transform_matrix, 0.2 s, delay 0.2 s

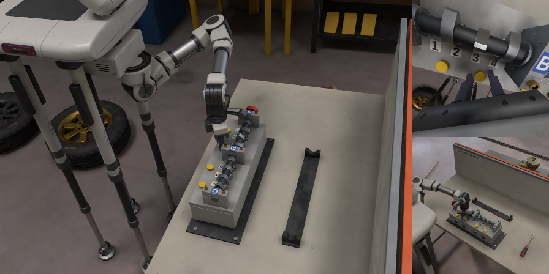R 575 -85 951, 0 0 -100, 51 -86 0, 33. Base. Camera 1005 -1088 1997, -32 66 -68, 93 34 -11
matrix: 0.863 0.505 -0.002 0.575 0.505 -0.863 0.000 -0.085 -0.002 -0.001 -1.000 0.951; gripper: 0.033
base: 0.000 0.000 0.000

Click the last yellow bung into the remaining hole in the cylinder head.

matrix: 0.863 0.505 -0.003 0.575 0.505 -0.863 0.000 -0.085 -0.002 -0.002 -1.000 0.962; gripper: 0.034
